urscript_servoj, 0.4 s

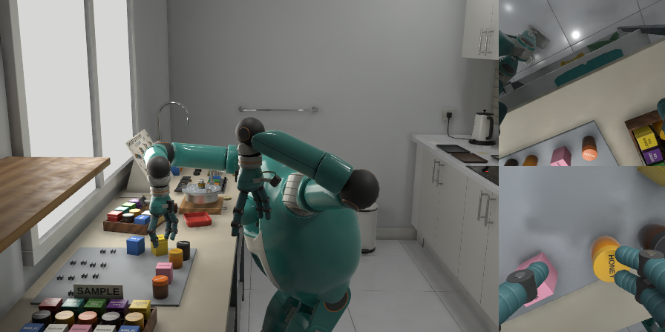R joints 109 41 -71 101 -82 93 39, 433 -8 113, -2 0 -100, -71 -70 1, 57, tips 0 -38 146, 12 36 147, -12 36 147. L joints 128 117 -71 129 -53 110 88, 267 360 272, -1 0 -100, 76 65 0, 126, tips 0 75 145, 12 -74 147, -12 -74 147. Torso joints 440. Base. Camera 697 1594 722, -32 -92 -23, -95 33 0
servoj([1.8983, 0.7091, -1.2338, 1.7595, -1.4304, 1.6232, 0.6886]) # right
rq_move(141) # right
set_thumb([0.000, -0.038, 0.146]) # right
set_index([0.012, 0.036, 0.147]) # right
set_middle([-0.012, 0.036, 0.147]) # right
servoj([2.2264, 2.0362, -1.2427, 2.2582, -0.9178, 1.9204, 1.5339]) # left
rq_move(0) # left
set_thumb([0.000, 0.075, 0.145]) # left
set_index([0.012, -0.074, 0.147]) # left
set_middle([-0.012, -0.074, 0.147]) # left
set_torso([0.440])
set_base([0.000, 0.000, 0.0000])

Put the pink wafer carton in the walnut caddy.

servoj([1.9396, 0.4622, -1.2453, 1.4963, -1.4709, 1.6252, 0.2402]) # right
rq_move(139) # right
set_middle([-0.012, 0.037, 0.147]) # right
servoj([2.2265, 2.0343, -1.2424, 2.2590, -0.9164, 1.9191, 1.5367]) # left
set_base([0.000, 0.000, -0.0003])
